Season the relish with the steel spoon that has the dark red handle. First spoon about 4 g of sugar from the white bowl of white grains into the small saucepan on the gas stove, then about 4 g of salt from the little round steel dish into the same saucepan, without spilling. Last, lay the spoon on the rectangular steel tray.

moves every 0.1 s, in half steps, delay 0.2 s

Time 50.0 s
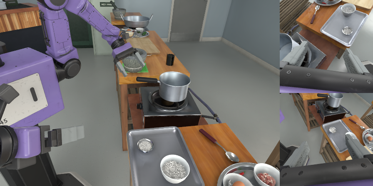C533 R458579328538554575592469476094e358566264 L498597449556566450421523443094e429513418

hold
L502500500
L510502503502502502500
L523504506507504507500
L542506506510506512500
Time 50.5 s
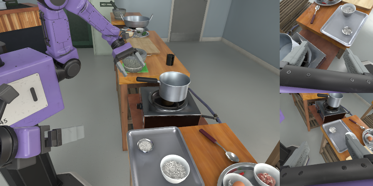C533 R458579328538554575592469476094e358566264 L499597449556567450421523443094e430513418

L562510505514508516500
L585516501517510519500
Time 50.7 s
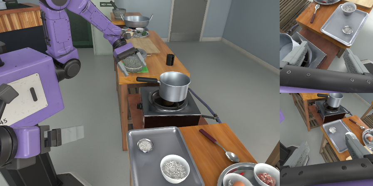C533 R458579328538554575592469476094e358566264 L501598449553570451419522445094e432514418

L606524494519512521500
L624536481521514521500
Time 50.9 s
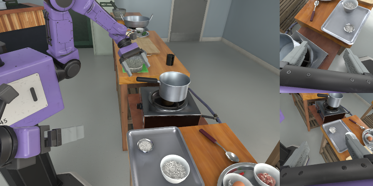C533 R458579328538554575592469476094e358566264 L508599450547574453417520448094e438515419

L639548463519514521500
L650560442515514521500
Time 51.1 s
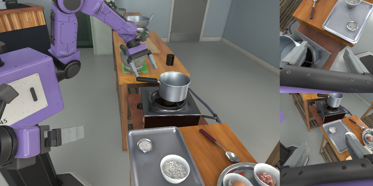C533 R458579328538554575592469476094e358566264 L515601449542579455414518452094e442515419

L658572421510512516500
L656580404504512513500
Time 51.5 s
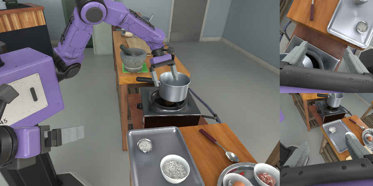C533 R458579328538554575592469476094e358566264 L540611440528587459409511461094e461524419

L631582386488498502500e588590521
L617572394484494500500e575588526
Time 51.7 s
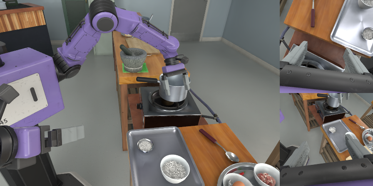C533 R458579328538554575592469476094e358566264 L556620428523588457407506464094e475535420

L605558407482490497500e563586526
L595544423481488495500e553580526
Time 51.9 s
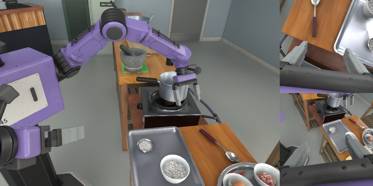C533 R458579328538554575592469476094e358566264 L566627419522586454407504463094e482542422

L582532442481486495500e540572526
L569520458481486495500e531562523
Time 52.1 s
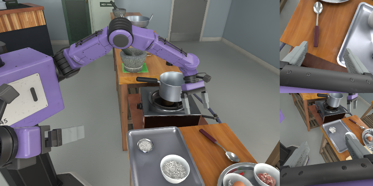C533 R458579328538554575592469476094e358566264 L573630413523584451408502460094e484546423

L555512472484486496500e523548520
L541506484488488496500e516534517
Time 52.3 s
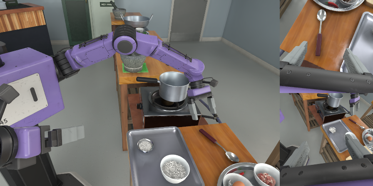C533 R458579328538554575592469476094e358566264 L579633408526581448410501457094e488553425

L526502492492492497500
hold
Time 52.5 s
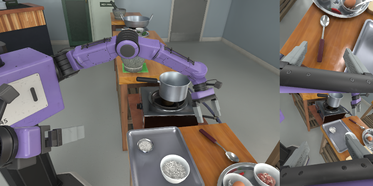C533 R458579328538554575592469476094e358566264 L584634406529579445412500453094e491558427

hold
hold
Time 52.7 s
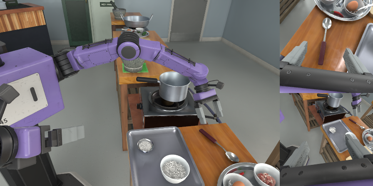C533 R458579328538554575592469476094e358566264 L586635406531577444413499451094e492560429

hold
L505514497502498500460
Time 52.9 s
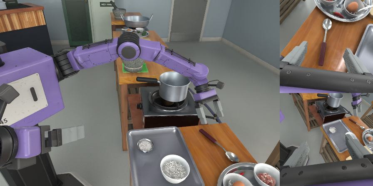C533 R458579328538554575592469476094e358566264 L586634405531577444413500451094e492560429

L507530491506496503460
L513556484511492506460
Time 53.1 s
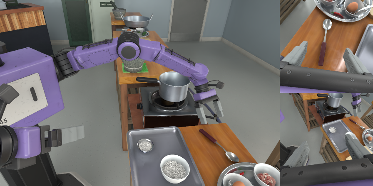C533 R458579328538554575592469476094e358566264 L587635405531577444413500451094e492561429

L515572478513490508485
L516582476515490508500
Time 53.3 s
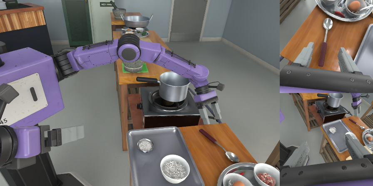C533 R458579328538554575592469476094e358566264 L587637405531578446413500450054e492562428

L515582478513490506500
L513574484510492503500
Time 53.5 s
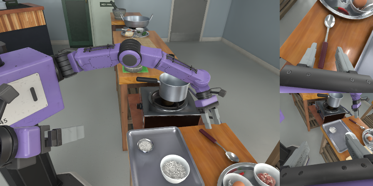C533 R458579328538554575592469476094e358566264 L589644403531581450415500448049e494566426

L507564491506494503500
L503550496
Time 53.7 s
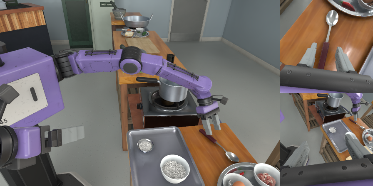C533 R458579328538554575592469476094e358566264 L590651401530584454416500445049e495573424

L500538500
L500524500
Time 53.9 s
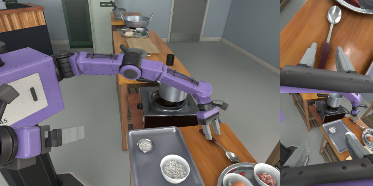C533 R458579328538554575592469476094e358566264 L591657400530585456417500444049e495581423

hold
hold
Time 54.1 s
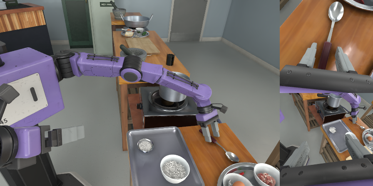C533 R458579328538554575592469476094e358566264 L590660400530585456417500444049e495583423

hold
L500498500500500500460
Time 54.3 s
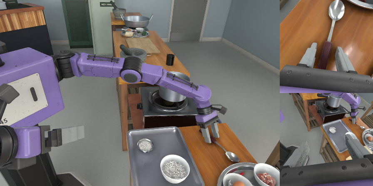C533 R458579328538554575592469476094e358566264 L591660400530585456417500444049e495584424

L500498500500500500460
L500500500500500500465
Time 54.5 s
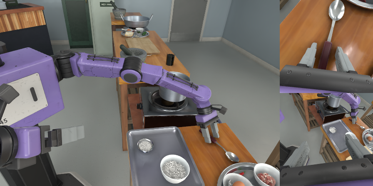C533 R458579328538554575592469476094e358566264 L591660400530585456417500444035e495584424

hold
hold
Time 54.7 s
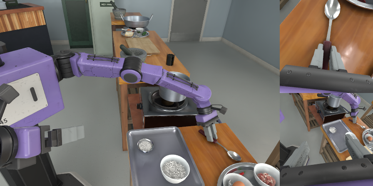C533 R458579328538554575592469476094e358566264 L591660400530585456417500444020e495584424

hold
R500496500 L500496500
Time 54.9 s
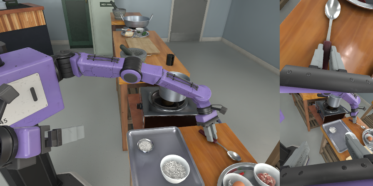C533 R458579328538554575592469476094e358566264 L591660400530584456417500444020e495584424

R500486500e500488500 L500486500e499488496
R500472500e500472500 L500472500e499472496
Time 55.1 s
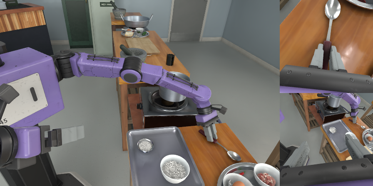C533 R458579328538554575592469476094e358566264 L591660400530584456417500444020e495584424

R498456500e500456500 L500454500e499454496
R498442500e500446500 L498440500e500442498
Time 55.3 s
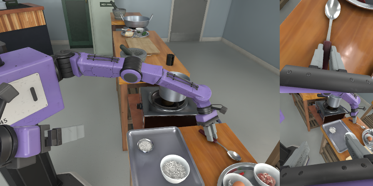C533 R458577328538554575592469476094e359566264 L591659400530585456417500444020e495583423

R498434500e502440500 L498432500e500432498
R500434500e502440502 L500432500e500432498
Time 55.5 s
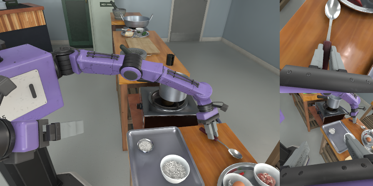C533 R458572328538554575592469476094e358560264 L591654400530585456417500444020e495578423

R500442502e500444500 L500442500e500442500
R500446502e500446500 L500446500e500446500
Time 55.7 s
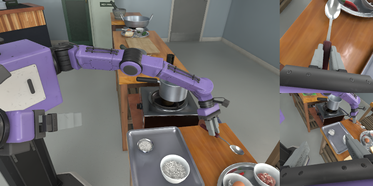C533 R458566328538554575592469476094e359555264 L591648400530584456417500444020e495572423

R500444500e500444500 L500444500e500444500
R500444500e500444500 L500444500e500444500
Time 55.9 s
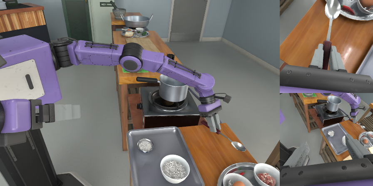C533 R458563328538554575592469476094e359552264 L591644400530585456417500444020e495569423

R498444500e500444500 L498444502e500444500
R498446500e500446500 L498446500e500446500
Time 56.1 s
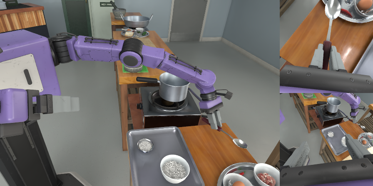C533 R458558328538554575592469476094e359548264 L591639400530585456417500444020e495565423

R498448500e500446500 L500448500e500446500
R500448500e500446500 L500448500e500448500
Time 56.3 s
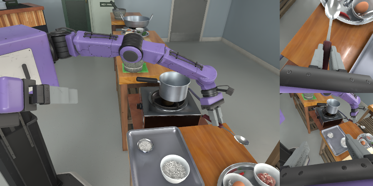C533 R458552328538554575592469476094e359541264 L591634400530585456417500444020e495558423

R500454500e500448500 L500454500e500452500
R500464500e498458500 L500464500e500462500
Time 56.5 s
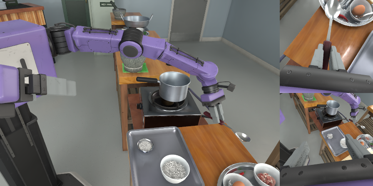C533 R458549328538554575592469476094e359538264 L591630400530585456417500444020e495555423

L500480500
hold
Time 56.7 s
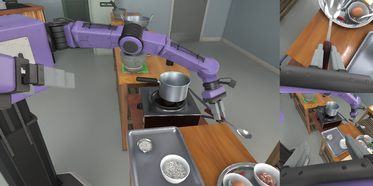C533 R458545328538554575592469476094e359534264 L591626400530585456417500444020e495551423

hold
hold
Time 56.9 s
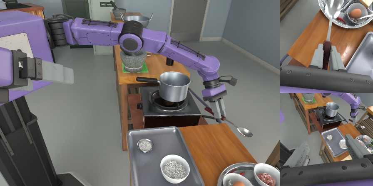C533 R458543328538554575592469476094e358531264 L590625400530585456417500444020e495549423

hold
hold
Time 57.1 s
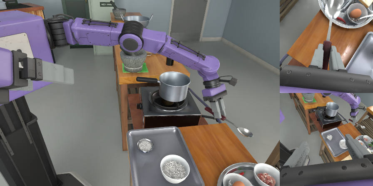C533 R458543328538554575592469476094e358531264 L591625400530585456417500444020e495549423

R503510505500502500500 L492494501504504499500
R511526508502504502500 L484490500510510500500
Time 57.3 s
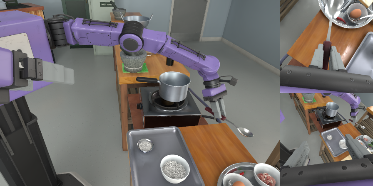C533 R458543328538554575592469476094e358531264 L591625400530585456417500444020e495549423

R522550515503508505500 L470484497516518500500
R532568519505510507500 L458478496522524503500
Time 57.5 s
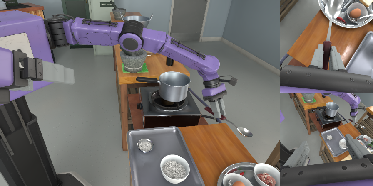C533 R459544328538554575592469476094e358531264 L590625400530585456417501444020e495548423

R539584524505512509500 L448474494528528504500
R542594529507514509500 L444470494530530505500
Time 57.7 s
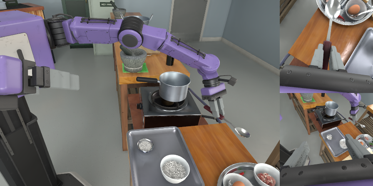C533 R461548329539554575592470473094e360532264 L588623400528587459414503449020e495545421

R544600529507514509500 L445470490532532505500
R544602529507516509500 L446468486532534505500
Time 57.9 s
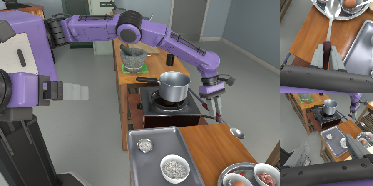C533 R465558332540554574591474469094e364535264 L582620399523591465409507459020e493537416

R544602529507516509500 L444468481532534505500
R544602529507516509500 L444470479532534505500
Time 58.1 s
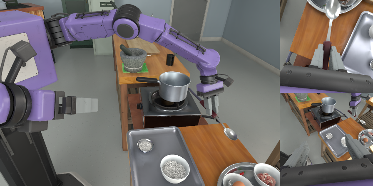C533 R468564334542553574591477466094e366536264 L579618399520593470406509466020e492534414

R544602529507516509500 L445472475532532505500
R546602529507516509500 L446476471532532505500
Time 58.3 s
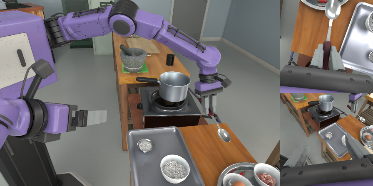C533 R473575337544553573590481460094e371540265 L573615397515596479403511479020e488528407

R546602529507516509500e556530519 L444482469532532505500
R546602529507516509500e556534521 L443488465532532505500
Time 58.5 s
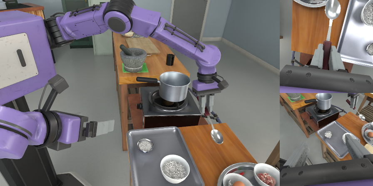C533 R476583340545553572588484456094e376543266 L569613394513598486401511489020e485525403

R546602529505516509500 L443494461532534505500e454494432
R546602529505516509500 L444500457532534505500
